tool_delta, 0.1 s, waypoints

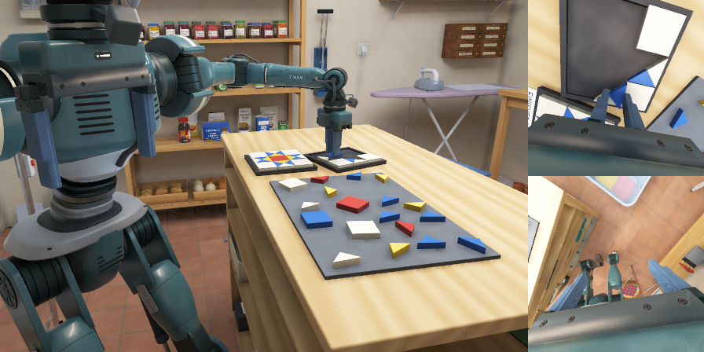R -174 123 416, 0 100 0, -54 0 -84, 110. L 201 331 1172, 0 100 0, 46 0 -89, 25. Base. Camera 376, -1 33 94, 100 2 0

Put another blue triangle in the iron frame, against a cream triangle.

L498501513500500500493 B500500500
